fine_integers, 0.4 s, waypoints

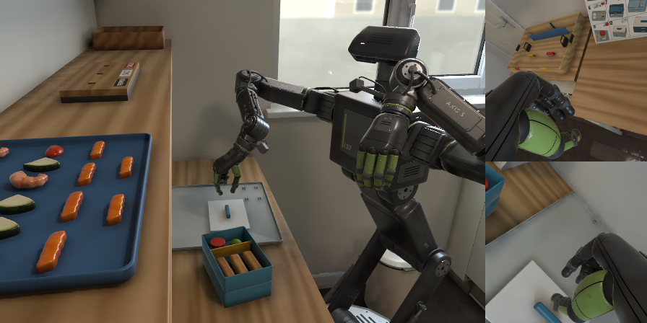R 470 -176 133, 0 -2 -100, 100 -9 0, 14, tips 15 27 124, 15 67 125, 6 43 74, -10 40 66, -22 39 60. L 372 334 373, -1 0 -100, -90 -43 1, 18, tips 15 -30 125, 21 -63 125, 5 -63 125, -12 -63 122, -27 -66 109. Base. Camera 939 895 740, -40 -82 -40, -90 44 0
46973,-17608,13254,23058,21103,-181,1350,1501,2651,12437,1489,6682,12513,638,4321,7410,-975,4024,6562,-2172,3886,5966,37212,33432,37294,26531,-16774,-129,1839,1487,-3003,12468,2075,-6343,12537,454,-6342,12482,-1225,-6330,12161,-2733,-6558,10888,0,0,0

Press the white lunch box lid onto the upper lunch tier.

43420,-23674,11756,25428,18466,-16,1325,1498,2663,12437,1470,6667,12507,626,4331,7431,-979,4005,6554,-2154,3877,5961,37172,33384,37311,26545,-16778,-144,1836,1485,-3011,12468,2073,-6338,12538,456,-6346,12479,-1224,-6345,12167,-2726,-6565,10887,4,4,-1
